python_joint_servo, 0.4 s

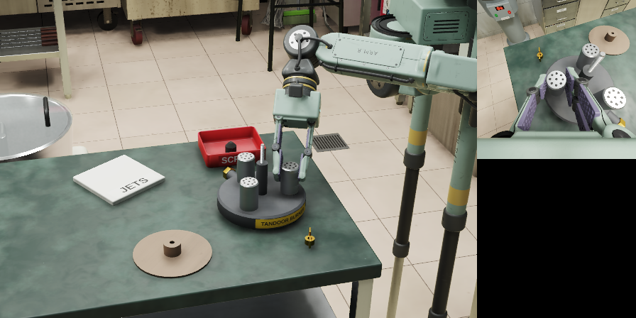R joints -107 107 71 138 112 101 -101, 528 339 77, 22 71 -67, 96 -30 0, 32. Torso joints 546. Base. Camera 784 1562 803, -11 -86 -49, -99 13 0
arm.servo_j([-1.875, 1.872, 1.244, 2.409, 1.950, 1.770, -1.769])
arm.gripper.move(0.032)
torso.move(0.546)
base.move(0.000, 0.000, 0.000)

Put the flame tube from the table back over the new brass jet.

arm.servo_j([-1.875, 1.868, 1.254, 2.414, 1.958, 1.767, -1.775])
arm.gripper.move(0.000)
